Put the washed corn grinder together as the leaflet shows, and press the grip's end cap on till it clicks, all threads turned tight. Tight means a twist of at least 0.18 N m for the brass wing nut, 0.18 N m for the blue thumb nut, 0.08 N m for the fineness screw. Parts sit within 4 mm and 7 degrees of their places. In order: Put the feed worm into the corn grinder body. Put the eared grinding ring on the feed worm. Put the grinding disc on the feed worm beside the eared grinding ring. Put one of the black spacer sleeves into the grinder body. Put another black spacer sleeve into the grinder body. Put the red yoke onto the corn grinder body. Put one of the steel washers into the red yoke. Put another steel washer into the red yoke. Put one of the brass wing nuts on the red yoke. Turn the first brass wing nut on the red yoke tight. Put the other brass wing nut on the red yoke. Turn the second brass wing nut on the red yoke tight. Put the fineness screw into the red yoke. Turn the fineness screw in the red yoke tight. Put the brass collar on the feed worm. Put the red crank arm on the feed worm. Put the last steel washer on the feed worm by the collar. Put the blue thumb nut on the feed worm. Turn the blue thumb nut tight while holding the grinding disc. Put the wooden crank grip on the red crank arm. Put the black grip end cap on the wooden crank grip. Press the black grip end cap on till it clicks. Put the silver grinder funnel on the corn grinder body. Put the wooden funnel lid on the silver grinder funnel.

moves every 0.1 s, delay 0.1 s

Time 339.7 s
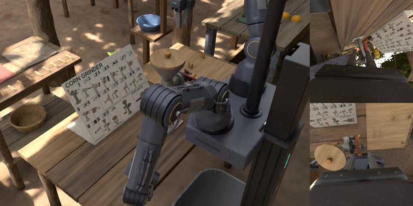C540 R526660559500600500562500579038e596609593 L490737446511539591414457529028e504640410

done
